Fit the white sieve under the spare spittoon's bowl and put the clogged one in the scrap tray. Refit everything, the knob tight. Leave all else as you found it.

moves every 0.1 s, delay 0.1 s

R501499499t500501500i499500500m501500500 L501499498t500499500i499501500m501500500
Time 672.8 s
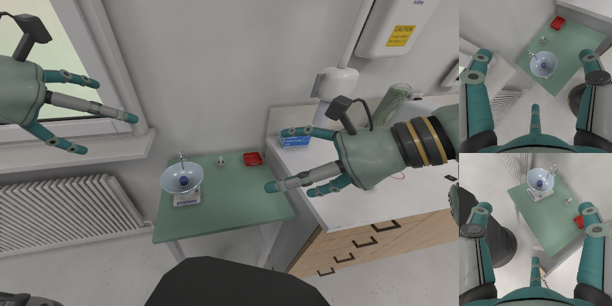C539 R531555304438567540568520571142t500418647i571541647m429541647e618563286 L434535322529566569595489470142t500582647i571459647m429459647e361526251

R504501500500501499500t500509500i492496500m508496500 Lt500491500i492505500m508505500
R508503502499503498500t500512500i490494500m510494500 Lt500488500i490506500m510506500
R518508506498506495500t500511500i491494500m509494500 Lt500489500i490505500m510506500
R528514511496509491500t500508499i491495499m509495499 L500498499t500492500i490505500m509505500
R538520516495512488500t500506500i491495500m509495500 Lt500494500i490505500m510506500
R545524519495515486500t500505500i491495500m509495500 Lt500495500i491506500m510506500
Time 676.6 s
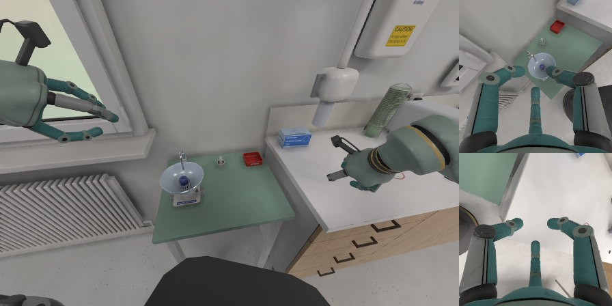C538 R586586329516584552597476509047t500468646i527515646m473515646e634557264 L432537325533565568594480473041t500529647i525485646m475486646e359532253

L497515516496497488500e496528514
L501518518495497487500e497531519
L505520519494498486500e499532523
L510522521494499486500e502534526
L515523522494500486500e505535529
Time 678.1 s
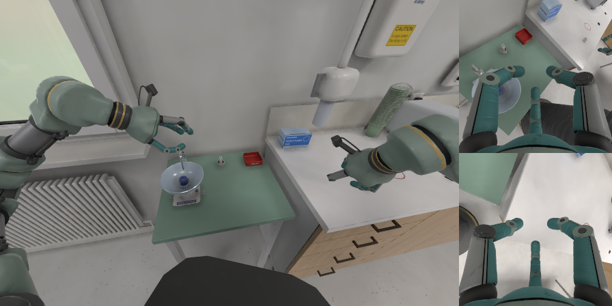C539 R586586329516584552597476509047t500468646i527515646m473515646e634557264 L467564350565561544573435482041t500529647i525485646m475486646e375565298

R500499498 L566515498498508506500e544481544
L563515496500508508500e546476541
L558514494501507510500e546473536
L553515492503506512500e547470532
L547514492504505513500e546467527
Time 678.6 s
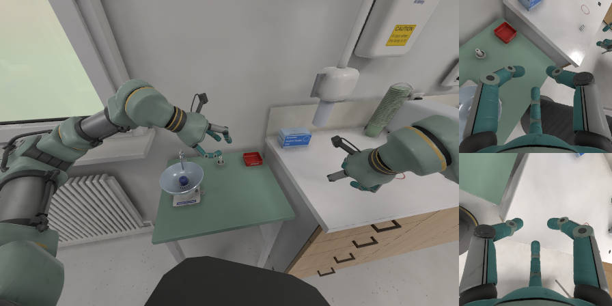C539 R586586328516584551597476509047t500468646i527515646m473515646e634557264 L495571349564569534577441474041t500529647i525485646m475486646e394557316

L541515493505505513500e543464521
L534515494506504513500e541465516
L528514496507503513500e539465512
L522513497507502513500e538468509
L517511499507501512500e535470506
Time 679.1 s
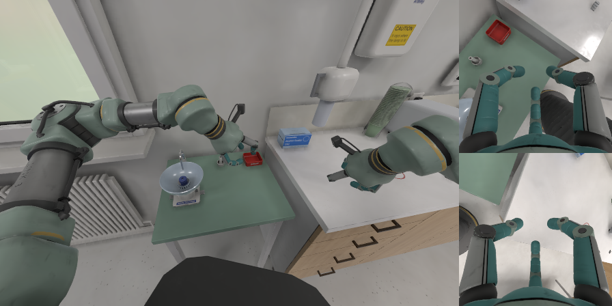C539 R586586328516584552597476509047t500468646i527515646m473515646e634557264 L513579347552578536585460465041t500529647i525485646m475486646e412541325

L513509501508501511500e531471503
L509508502508501510500e527475501
L506506503507501509500e524477499
L504505503506500508500e521482499
L502503503505500506500e517484498
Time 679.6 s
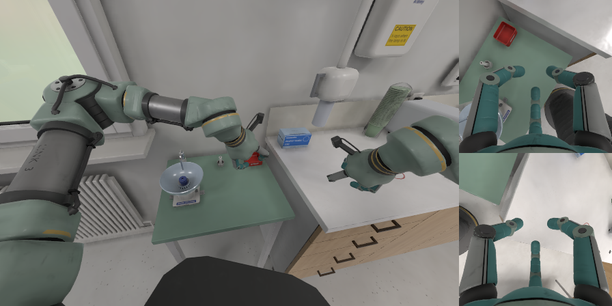C539 R586586328516584552597476509047t500468646i527515646m473515646e634557264 L518584348539581544589479460041t500529647i525485646m475486646e425529327

L501502502504499504500
L499500502503500503500
L499499500502500502500
hold
L499499499
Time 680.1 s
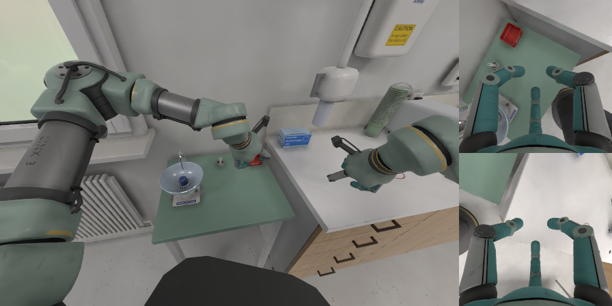C539 R586586328516584552597476509047t500468646i527515646m473515646e634557264 L519585350533581549590487459041t500529647i525485646m475486646e430524326

hold
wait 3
L497499499
hold
hold
hold
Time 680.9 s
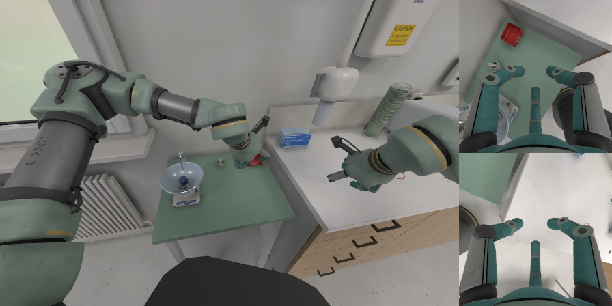C539 R586586328516584552597476509047t500468646i527515646m473515646e634557264 L519585350533581549590488459041t500529647i525485646m475486646e430524326

hold
B501500502
B505502511
B511506526
B517510542
B522512555
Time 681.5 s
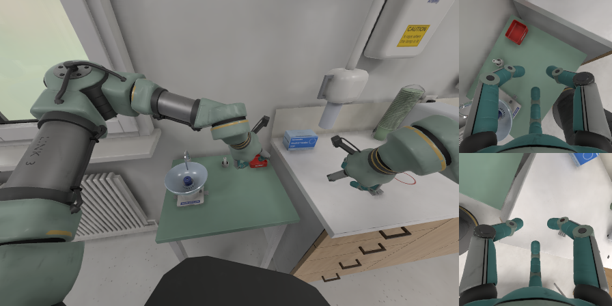C538 R586586329515584552597477509047t500468646i527515646m473516646e634557263 L518585351533580549590488459041t500529647i525485646m475486646e431524328

B526515565
B529517571
B530517573
B529516572
B527516568
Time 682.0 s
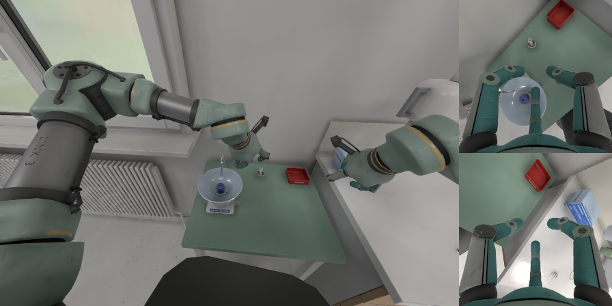C539 R586586328516584551597476509047t500468646i527515646m473516646e635557258 L518585350533581549590488459041t500529647i525485646m475486646e433524325

B524514560
B520511549
B514508535
B508504519
hold
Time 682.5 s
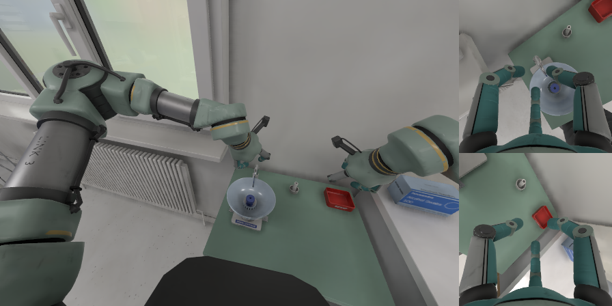C539 R586586328516584551597476509047t500468646i527515646m473515646e635557261 L519585349533581549590487459041t500529647i525485646m475486646e432523324

hold
hold
hold
hold
hold
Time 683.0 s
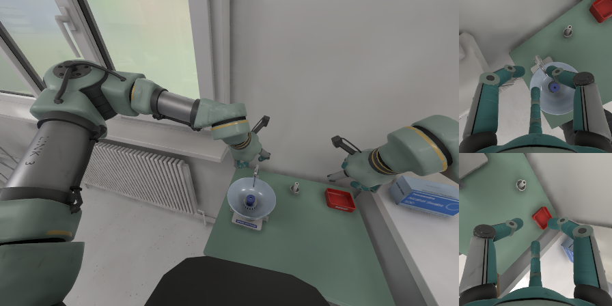C538 R586586329516584552597476509047t500468646i527515646m473516646e634557264 L519585350533581549590488459041t500529647i525485646m475486646e430523326

hold
hold
hold
hold
hold
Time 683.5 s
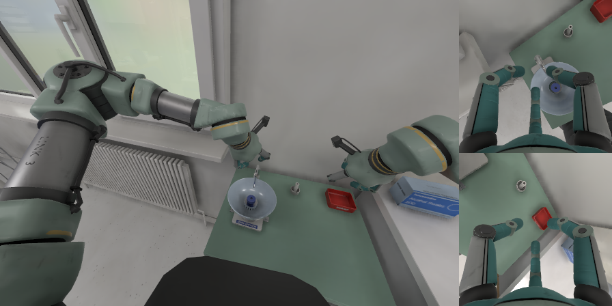C539 R586586328516584552597476509047t500468646i527515646m473516646e634557264 L519585350533581549590488459041t500529647i525485646m475486646e430524326

hold
R498499499503518511500e500499501 L500500501499501501500
R499498499507536522500e500499501 L501502502498503503500
R499498499509550530500e500499501 L504505505496505507500e504502502
R499499499510553532500e499502501 L506508509493507510500e517501503
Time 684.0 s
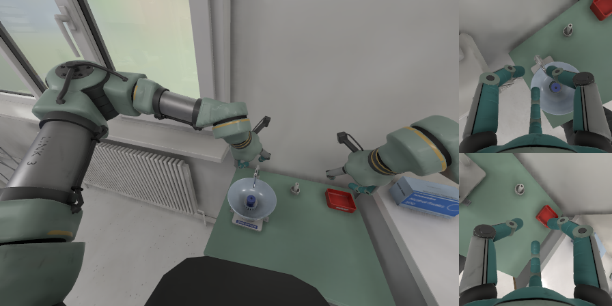C539 R586586328516584552598492484047t500468646i527515646m473515646e634556264 L519586350532582547590489457041t500529647i525485646m475486646e431524326

R499498499510554533500e499502502 L508510512491509513500e524501504
R499498499510554533500e500500502 L510511514490511514500
R499499499510554533500e500500501 L510514515489513515500
R499499499510555533500e500501502 L510514515488513514500
R499498499510555533500e500502502 L510513515488514514500
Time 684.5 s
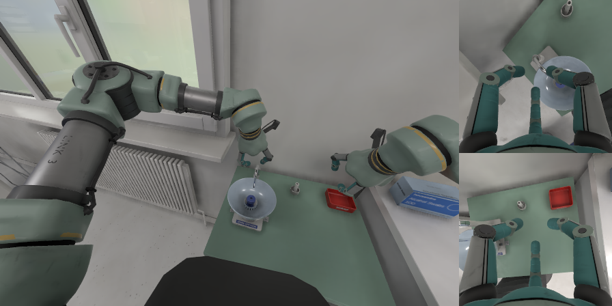C539 R586586328516584551549539422047t500468646i527515646m473515646e634557264 L523592356520593530583500445041t500529647i525485646m475486646e440524327

R498498499510554533500e500502502 L510514514487513513500
R498498499510554533500 L510514514488513512500
R498498499510554533500e500502502 L509514512488512510500
R499499499510554533500e500501501 L507517509490510508500
R499498499510554533500e501499499 L505520506492507505500
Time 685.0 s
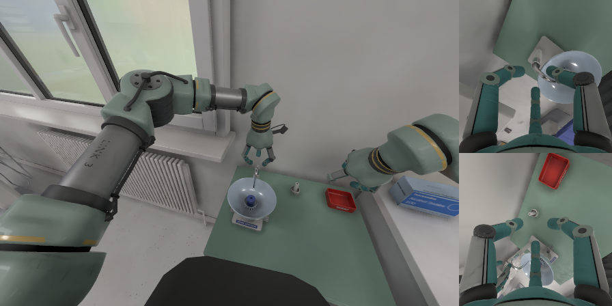C539 R586586328515585551456552427047t500468646i527515646m473515646e633557264 L527598362506599509571502430041t500529647i525485646m475486646e457528328

R498498499510555533500e500500501 L502522503495504504500
R498498499510555533500e499501502 L500524501496502503500t500496500i497502500m503502500
R498499499510554533500e498503502 L498523500t500495500i496503500m504502500
R499499499510551531500e501502500 L498522499498500501500t500495500m504502500
R499499499507536522500 L498516499499500501500t500495500i496502500m504502500
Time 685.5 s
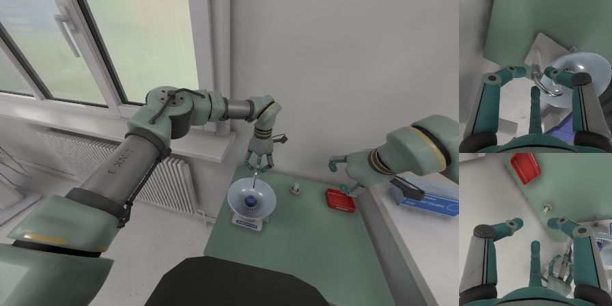C539 R586586328516584551402521495047t500468646i527515646m473515646e634557264 L528609363501600501567500426034t500525647i522487646m478487646e466536329

R499498498504519512500 L499511499499500501500t500495500i496502500m504502500
R498498499501506504500 Lt500495500i496502500m504502500
Lt500495500i496502500m504502500
R498499499 Lt500495500i496502500m504503500
Lt500495500i496502500m504503500
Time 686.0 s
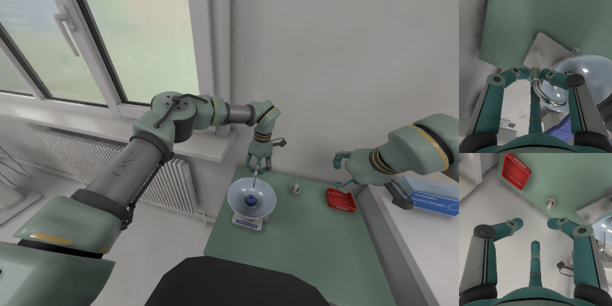C539 R586585328515584552402505520047t500468646i527515646m473515646e634557264 L528612363500600500567500426022t500518647i517490646m483490646e467539329

Lt500500499i496503500m504503500
Lt500501499i496503500m501500500
Lt500497499i499501499m502501499
Lt500486494i487507492m514508492
R499498499 Lt500478489i478512485m523513485
Lt500478489i477513485m524514484
Li478513485
R498498499 Lt500480489
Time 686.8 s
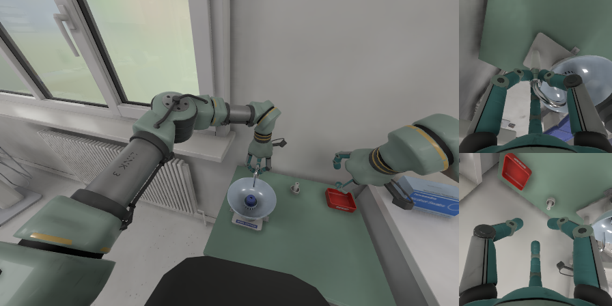C539 R586585328515584552402506520047t500468646i527515646m473515646e634557264 L528612363500600500567500426014t500515646i512492646m487492646e467539329

R497497499
Lt500479488i477514483m524515482
Lt500476486i474516480m527517479
Lt500474484i471517477m530519476
Lt500473483i470518476m531519475
hold
L498497499
L498496499
L498493499
L498489499
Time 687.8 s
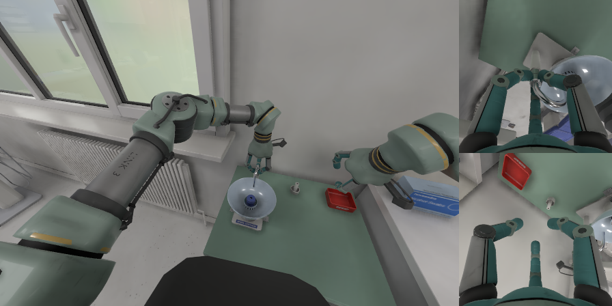C539 R585585328515584552402506520047t500468646i527515646m473515646e633556264 L528612363500600500567500426013t500515646i512493646m487492646e467539329

L498485499
L498484498
L498484499
R499499500 L499482499t500478488i476514483m525517482
L500477499t500481489i479513485m522515484
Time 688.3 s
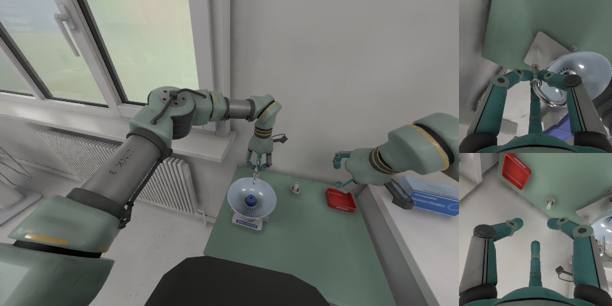C539 R585585328515584552402506520047t500468646i527515646m473515646e634556264 L528607363500600500568500426013t500515646i512493646m487492646e467536329

L499472498t500479488i477514484m524516483
L499471498t500476486i475516480m527517479
L498475498t500474484i472517477m529519476
L498483498t500473483i471518476m531520475
L498491498
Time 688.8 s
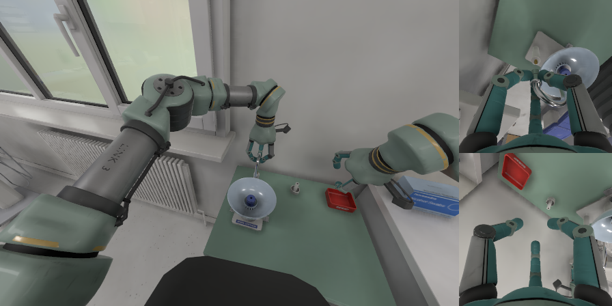C539 R585585328515584552402506520047t500468646i527515646m473515646e633556264 L528596363500600500567500426013t500515646i512493645m487492646e467530327

hold
L499498499
hold
hold
R493500498500500501500 L492498498501500500500t500475485i473517479m528518478
R487502498500500502500 L485496497503500500500t500477486i475516481m526518479
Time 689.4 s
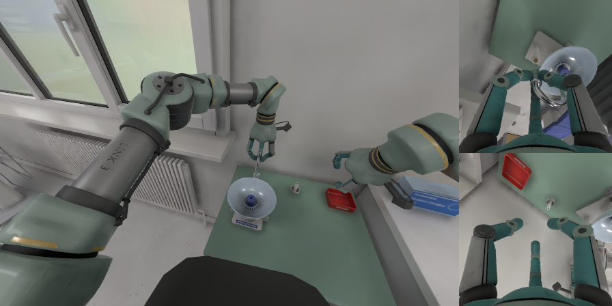C539 R585585328515584552402506520047t500468646i527515646m473515646e633556264 L528595363500600500567500426013t500515646i512493645m487492646e468529326

R474506497500500504500 L472494496505500499500t500478487i476515482m525517481
R464509497500500505500e487504521 L460492494508500499500t500478488i477514483m524516482
R452512496500499507500e482502527 L448491492510500499500t500479488i478514484m524516483
R445514496500499508500 L440489491512500500500m523516483
R441516495500499509500 L436489490512500500500t500485492i485510490m517512489
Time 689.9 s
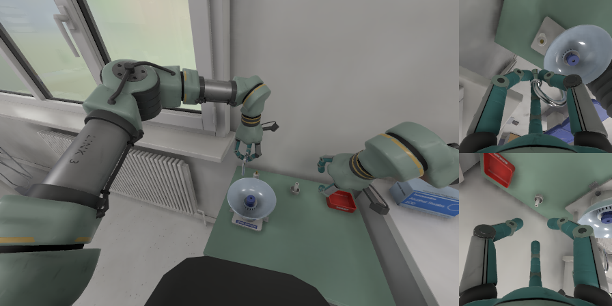C539 R572590328509585552402499520047t500468646i527515646m473515646e629558271 L514593362501599511567508427013t500515646i512493646m486492646e452524327

R440517495499500510500 L436488490513500500500t500486493i486510491m516512490
R441516495499500510500 L437488490513500499500t500484492i485510490m517512489
R441517495499500510500 L437488490513500499500t500485493i485509491m516512490
R441516495500499510500 L436489491513500500500
R441516495500499509500 L436489491513500500500
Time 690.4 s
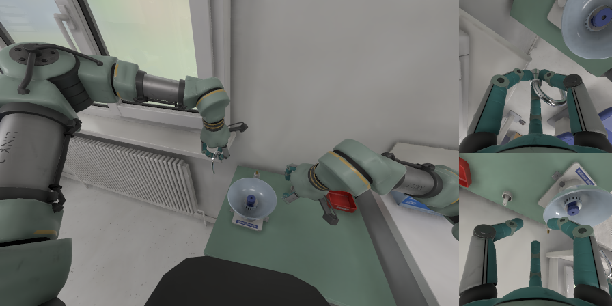C539 R546597326497586551403485519047t500468646i527515646m473515646e617564286 L487588359502595530568521429014t500515647i512493646m486493646e422517321

R446515495500499509500e462518525 L437489490512500500500
R453513496500500508500e468511520 L438489490512499500500
R465510497500500506500e477506514 L443489491512500500500
R477506497500500504500e484502509 L450491492511500500500i486509491m516511490
R489503498 L463493494508500500500
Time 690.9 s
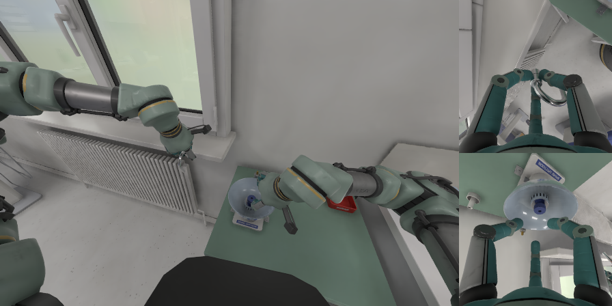C539 R526604325487585551405474519047t500468646i527515646m473515646e602570298 L460584356503588548568534435014t500516647i512493646m486493646e396517307

L476494495505500501500
L488496497
Lt500483491i484511490m518512488
R501499499 Lt500481490i482512488m520514486
L501499498500499500500t500479488i480513486m522515484
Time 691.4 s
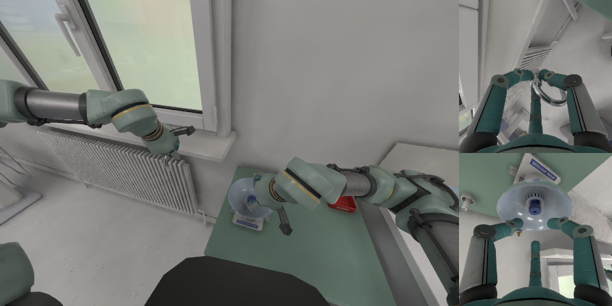C539 R524604325486585551406473519047t500468646i527515646m473515646e600571299 L451583355502585553568538437014t500516647i512493646m486493646e385521299

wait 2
Lt500480489
L501498499
hold
R502499498
R503499498
hold
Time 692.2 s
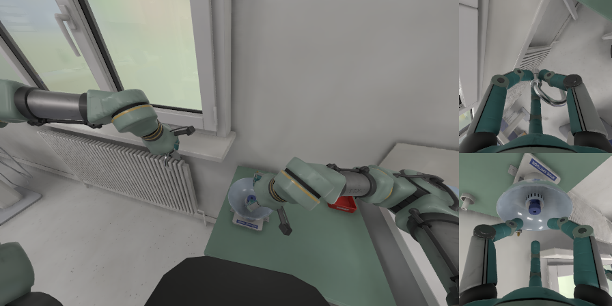C539 R524604325486585551406473519047t500468646i527515646m473515646e600571299 L451583355502585553568538437014t500515647i512493645m486493646e385521299

R502499499
hold
hold
hold
R500500500498501500500
R499502502495501500500
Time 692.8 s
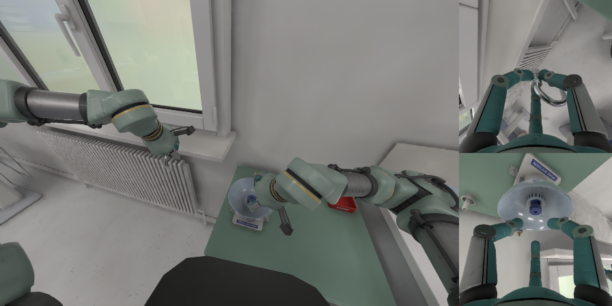C539 R524604325486585551406473519047t500468646i527515646m473515646e600571299 L451583355502585553568538437014t500515647i512493645m486493646e385521299

R498506507490503500500
R497509511486505499500
R496512515483506498500
R495514516480507497500
R496515517479508496500
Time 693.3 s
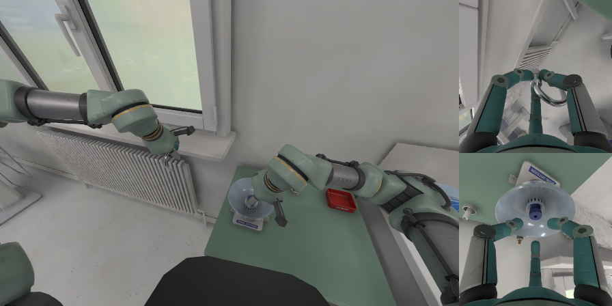C539 R523608328489592538407477528047t500468646i527515646m473515646e597572300 L451583355502585553568538437014t500515647i512493645m486493646e385521299

R496515517479508496500
R496515515482507496500
R497516512485506497500
R498518508489505497500
R499519504492503498500
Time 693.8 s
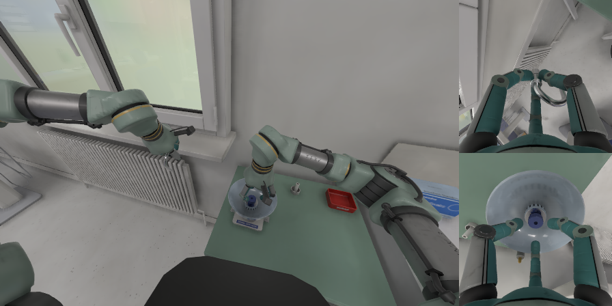C539 R521615335497599510410493542047t500468646i527515646m473515646e587572305 L451583355502585553568538437014t500515647i512493645m486493646e385521299

R500519501495501498500
R501517500496500499500t500504500i497498500m503498500 Lt499480489i481514487
R501513499i496498500m504498500
R501508499t500504500i496498500m504498500
Rt500504500i496498500m504498500
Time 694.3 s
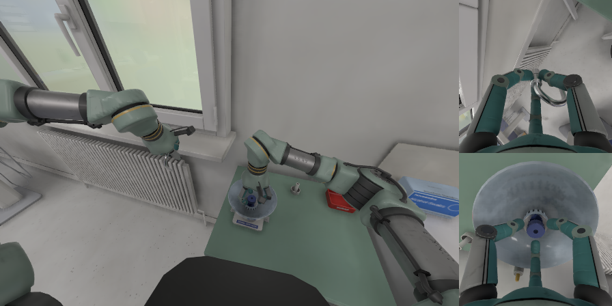C539 R521624336500600500411500545042t500471646i525514646m475514646e584575305 L451583355502585553568538437014t500515647i512493645m486493646e385520299

R501500499500500500500t500504500i496498500m504498500
Rt500504500i496498500m504498500
Rt500504500i496498500m504498500
Rt500504500i499499500m504498500
Rt500504500i501500500m504497500
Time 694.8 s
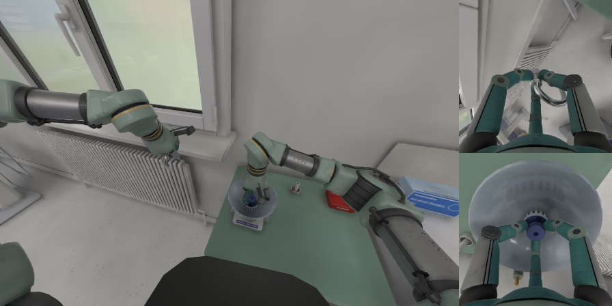C539 R521625336500600500411500545030t500477646i520512647m481511646e584576305 L451583355502585553568538437014t500515647i512493645m486493646e385521299

Rt500502499i496497498m503498498
R500499498500493500500t500510495i484491493m513492493
R500499498500484500500t500515493i479488489m518489489
R500499499500467500500t500516492i478488488m521488488
R501498499500451500500
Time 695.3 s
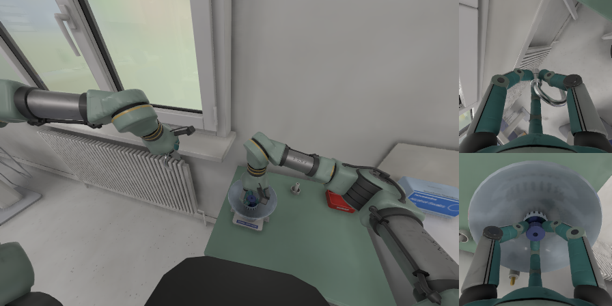C539 R521625336500600499406500534025t500479646i518510646m482509646e584576305 L451583355502585553568538437014t500515647i512493645m486493646e385521299

R501498499500440500500i480488489m522490488
R501498499500435500500
R500498499500434500500
R500498499500434501500
R500498499500434501500
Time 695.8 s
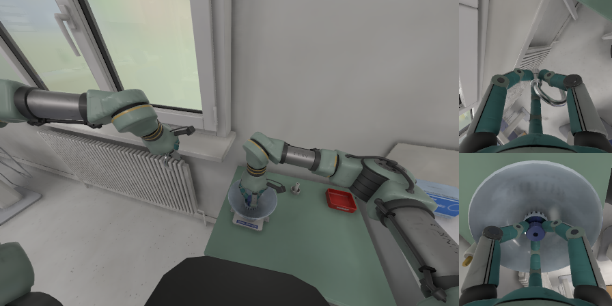C539 R521625336501600499415500447025t500480646i518510646m483510646e584568306 L451583355502585553568538437014t500515647i512493645m486493646e385521299

R500498499500434501500
R500499499500434500500
R500499498500434500500e499486501
R500499498501435500500t500517492i478488487m522488487 Lt499479488
R500499498500435500500t500515493i479489488m521489488
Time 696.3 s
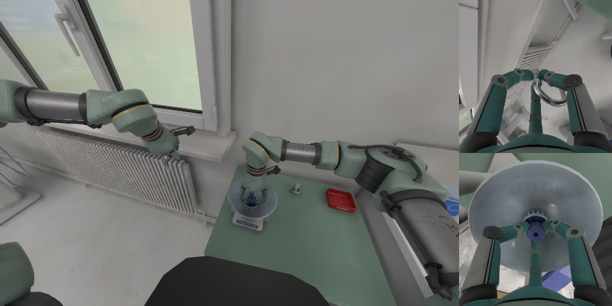C539 R521625336501600499497499400025t500480646i518510646m483510646e584559307 L451583355502585553568538437014t500515647i512493645m486493646e385520299

R500498498500434500500t500517492i478488487m522488487
R500499498500434500500t500515493i479489488m521489488
R500499498500434501500t500518492i477487486m524487486
R500499498500434501500
R501499498500434500500t500515493i479489488m521489488
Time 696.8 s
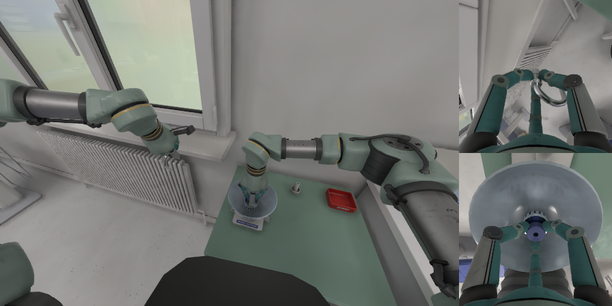C539 R521624336501600500582500443024t500480646i518510646m483510646e583552307 L451582355502585553568538437014t500515647i512493645m486493646e385520299

R501499498500434500500t500517491i477487486m524487485
R501499498500434500500
R501499498500434500500t500515493i479488488m521489488
R501499498500434500500
R501499498500434500500
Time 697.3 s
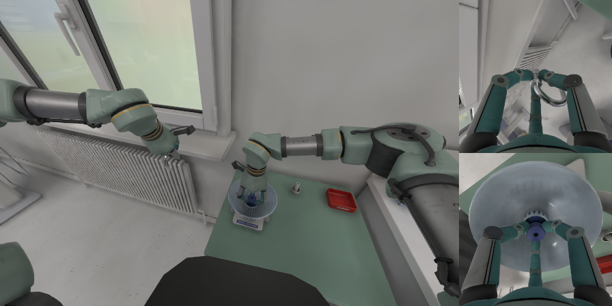C539 R521624336500600500593499537024t500480646i518511646m483510646e582546307 L451582355502585553568538437014t500515647i512493645m486493646e385520299

R501499498500434500500
R502499499500434500500
R502499499500434500500t500516492i478488487m523488486
R501499499500435500500
R501499499500452500500t500515493i479489488m521489487
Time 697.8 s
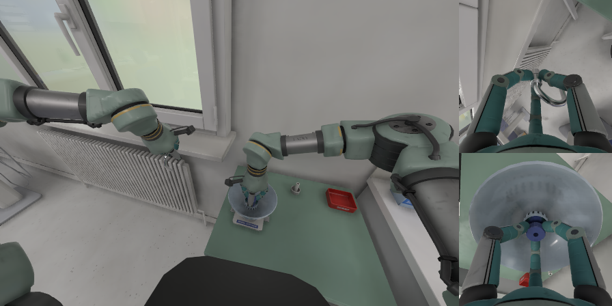C539 R521624336500600501520499598024t500480646i518511646m483510646e581541307 L451582355502585553568538437014t500515647i512493645m486493646e385520299

R501499499500473500500
Ri480488488
hold
hold
Rt500513494i482490491m519491490
